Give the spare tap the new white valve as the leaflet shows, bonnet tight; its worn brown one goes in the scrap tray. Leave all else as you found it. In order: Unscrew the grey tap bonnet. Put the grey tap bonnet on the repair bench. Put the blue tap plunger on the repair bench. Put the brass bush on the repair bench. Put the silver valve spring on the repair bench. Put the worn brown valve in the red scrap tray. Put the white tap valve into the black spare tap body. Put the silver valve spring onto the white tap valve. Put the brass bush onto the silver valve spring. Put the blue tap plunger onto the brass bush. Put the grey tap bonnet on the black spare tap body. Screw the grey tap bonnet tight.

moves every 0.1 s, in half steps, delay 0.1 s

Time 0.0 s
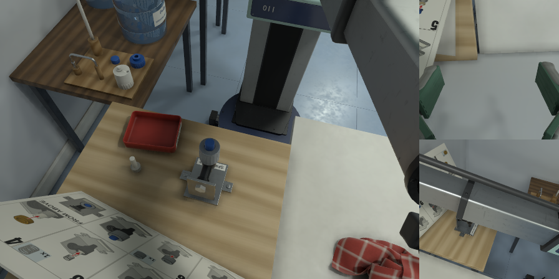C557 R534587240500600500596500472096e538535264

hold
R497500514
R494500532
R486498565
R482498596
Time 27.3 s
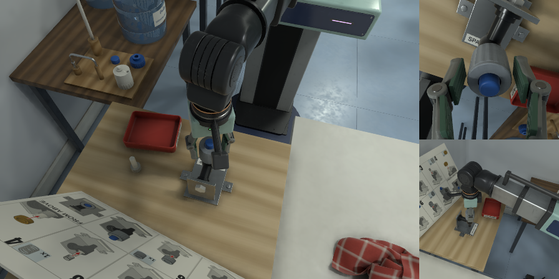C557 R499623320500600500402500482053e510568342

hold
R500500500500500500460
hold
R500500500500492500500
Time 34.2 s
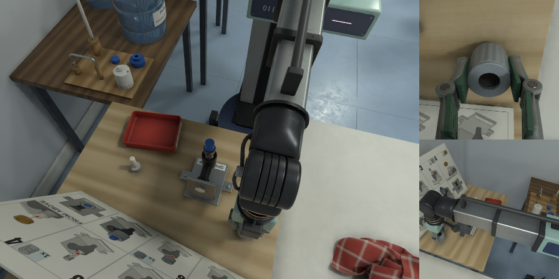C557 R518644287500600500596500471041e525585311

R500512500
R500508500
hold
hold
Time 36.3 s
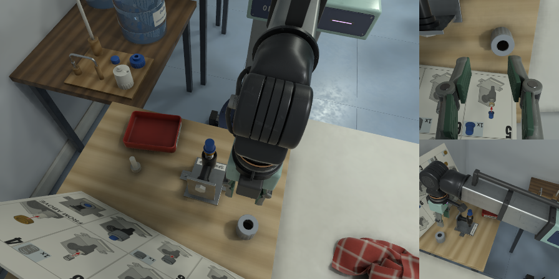C557 R513614296500600500596500471040e521560320

R443474598
R446488592
R456508577
R464524560
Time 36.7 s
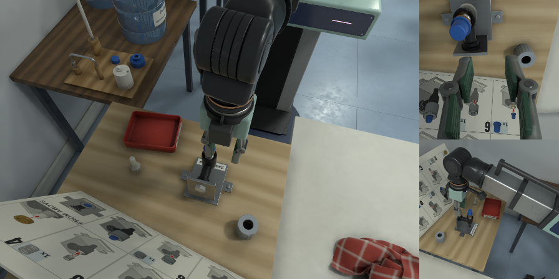C557 R504608312500600499596499471035e513555335

R477536535
R489538516
R498534504
R500528500
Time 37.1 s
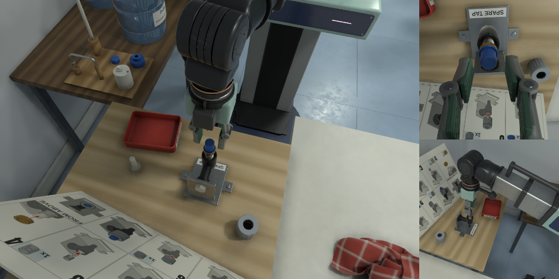C557 R499613320500600499596499471035e510559343

R500520500
hold
R500502500
hold
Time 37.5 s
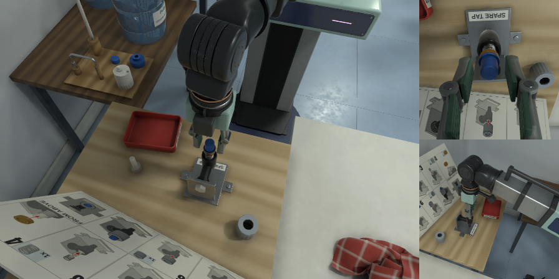C557 R499617320500600500596500471036e510562343

hold
R500500500500500500481
hold
hold
hold
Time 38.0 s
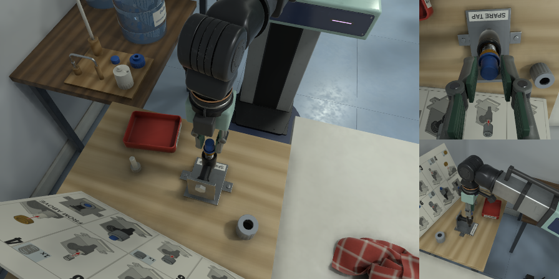C557 R499617320500600500596500471018e510562343

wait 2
R500488500
R500468500
R507456493
R519458481
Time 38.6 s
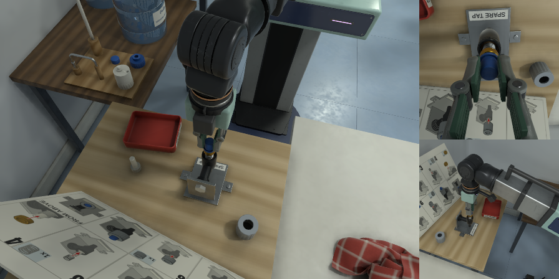C557 R499615320500600500596500471018e510561343

R532470468
R540484461
R544498461
R543506459
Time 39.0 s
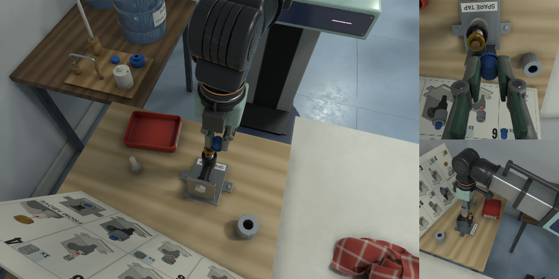C557 R503609316500600500596500471018e514556339

R545512458
R545518458
R545526458
R543536459
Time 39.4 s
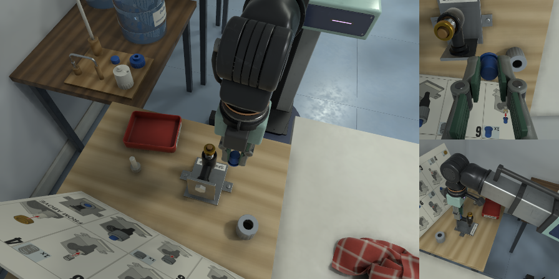C557 R510610310500600500596500471018e520557332

R541554460
R540578461
R534598467
R524610478
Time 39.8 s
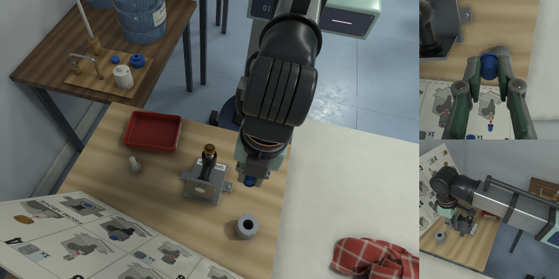C557 R519619302500600500596500471018e526564326

R514604489
R507586496
R502564499
R500546500
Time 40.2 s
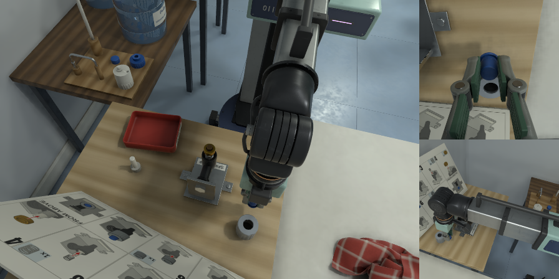C557 R522637299500600500596500471018e529580323

R500532500
hold
hold
hold
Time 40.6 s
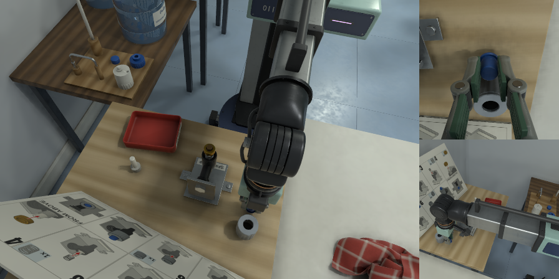C557 R522644299500600500596500471018e529585323

hold
R498504501
R498510501
hold
R500506500
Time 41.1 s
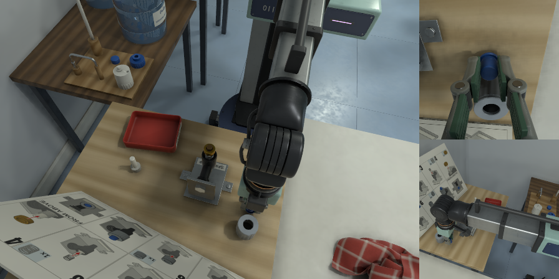C557 R522645299500600500596500471018e528586323

R500508500
R500514500
hold
hold
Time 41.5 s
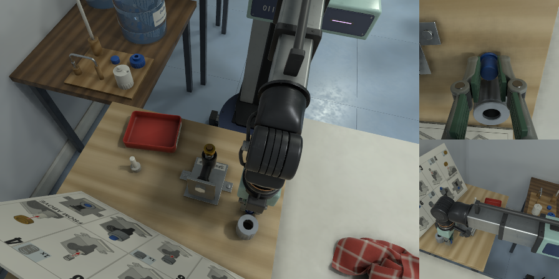C557 R522647299500600500596500471018e528587323

R500502500
hold
hold
R500500500500500500516
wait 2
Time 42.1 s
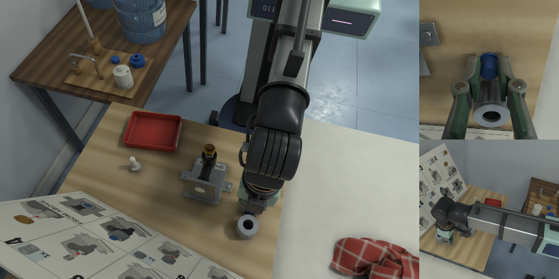C557 R522647299500600500596500471018e528588323

hold
R500498500
R500480500
R500458500
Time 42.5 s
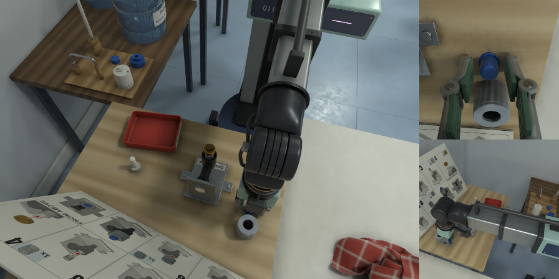C557 R522647299500600500596500471034e528588323

R498424501
R494400506500500500503
R483384518
R469382531500500500504
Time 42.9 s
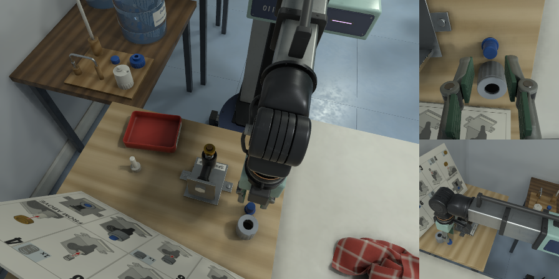C557 R521633299500600499596500471036e528579323

R451392547
R434410561
R421436574
R415464580
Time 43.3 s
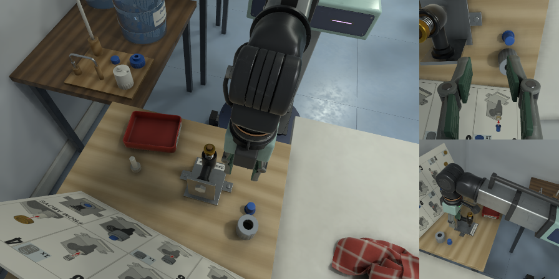C557 R512615308500600499596500471038e522562330

R426496571
R442522554
R465540531
R483546515
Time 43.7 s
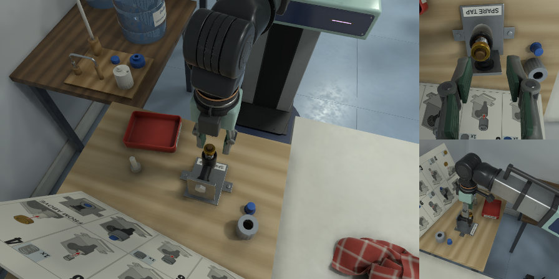C557 R500615319500600499596499471038e512560341

R496534505
R498518501
hold
hold
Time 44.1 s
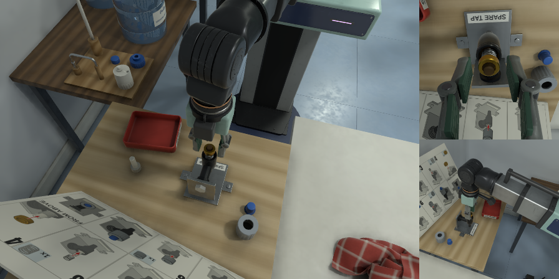C557 R499620320500600499596500471038e510565343

hold
R500500500500500500483
hold
hold
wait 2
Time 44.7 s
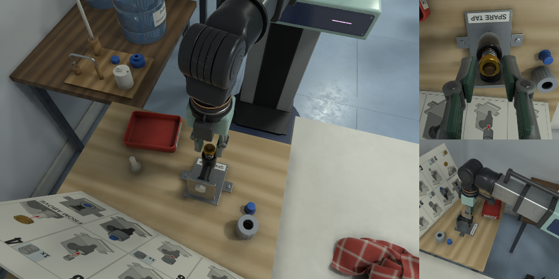C557 R499620320500600500596500471023e510565343

hold
R500498500
R500488500
R500474500
R500462500
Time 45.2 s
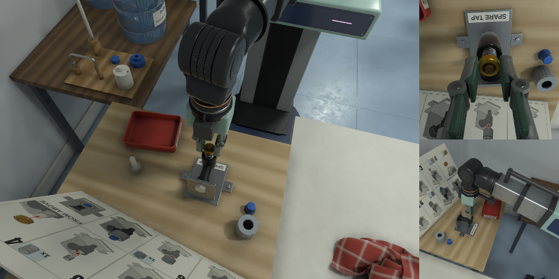C557 R499619320500600499596500471023e510565343

R503456498
R518458491
R534464483
R548480475
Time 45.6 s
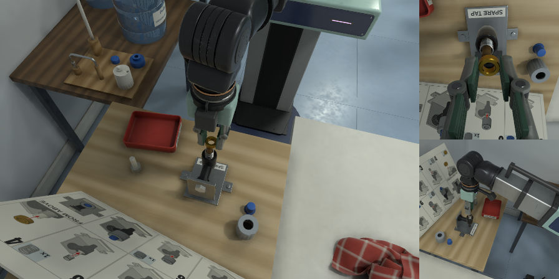C557 R500612320500600499596500471023e511559342

R555494471
R558508469
R559516471
R559526471
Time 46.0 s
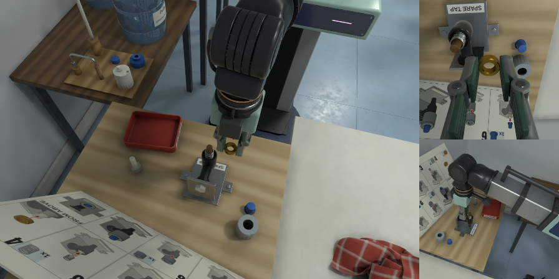C557 R509610315500600500596500471023e518557338

R557540470
R555566471
R551592473
R540610480
